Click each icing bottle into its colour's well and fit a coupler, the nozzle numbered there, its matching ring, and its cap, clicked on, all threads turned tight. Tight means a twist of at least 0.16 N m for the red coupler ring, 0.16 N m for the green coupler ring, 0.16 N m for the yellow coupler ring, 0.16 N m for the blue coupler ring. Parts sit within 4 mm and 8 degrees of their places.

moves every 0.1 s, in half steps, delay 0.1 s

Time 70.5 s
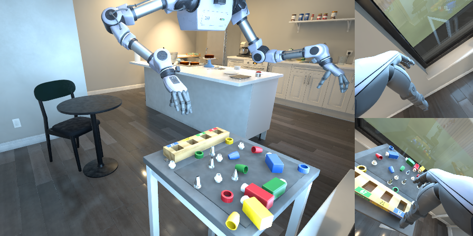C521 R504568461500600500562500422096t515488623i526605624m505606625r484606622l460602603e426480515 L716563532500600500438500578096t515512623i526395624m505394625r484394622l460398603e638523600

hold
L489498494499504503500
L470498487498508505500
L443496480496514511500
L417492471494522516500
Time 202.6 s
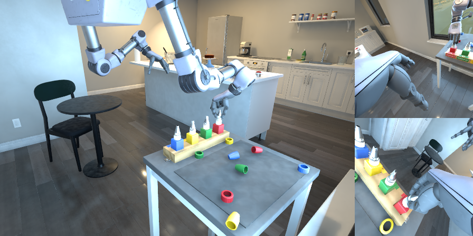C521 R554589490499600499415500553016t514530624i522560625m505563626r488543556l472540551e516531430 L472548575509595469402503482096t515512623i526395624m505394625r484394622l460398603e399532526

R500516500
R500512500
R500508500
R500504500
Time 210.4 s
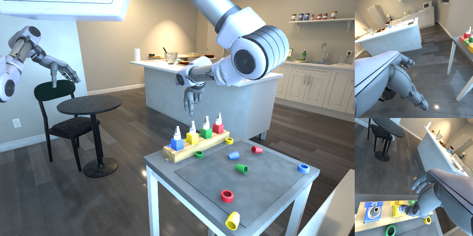C521 R516572462499600500504500600049t515515625i523579625m505579625r489540566l473537559e539507361 L370548491529595487450504413096t515512623i526395624m505394625r484394622l460398603e360532404

R532510453499592498500
R531516451499592498500
R532528453499584498500
R527544457499574498500
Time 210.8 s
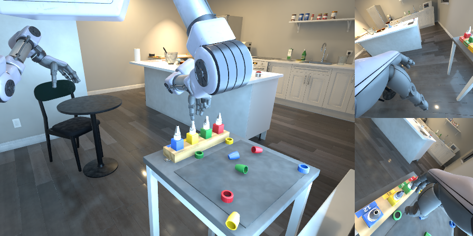C521 R522576452499600500563500578049t515515625i523579625m505579625r489540566l473537559e519513353 L370548491529595487450503413096t515512623i526395624m505394625r484394622l460398603e360532404

R520564467499548498500
R512580482499520498500
R507596490
R503596497499502498500
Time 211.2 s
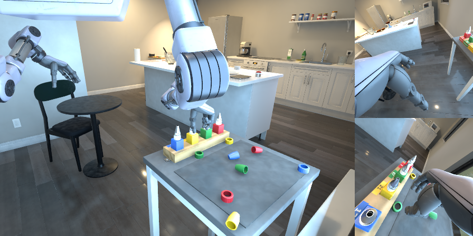C521 R526592448500600500578500562049t515515625i523579625m505579625r489540566l473537559e512517355 L370548491529595487450503413096t515512623i526395624m505394625r484394622l460398603e360532404

R499578498
R499556498
R500526500
hold
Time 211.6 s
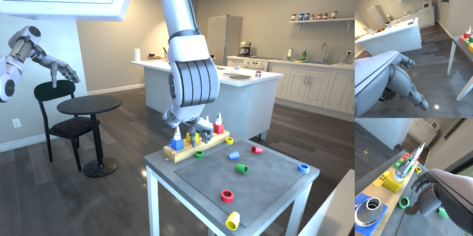C521 R525604447500600500579500562049t515515625i523579625m505579625r489540566l473537559e509520359 L370548491529595487450503413096t515512623i526395624m505394625r484394622l460398603e360532404

R500500500
hold
R500502500
R500514500
R500528500
R500542500
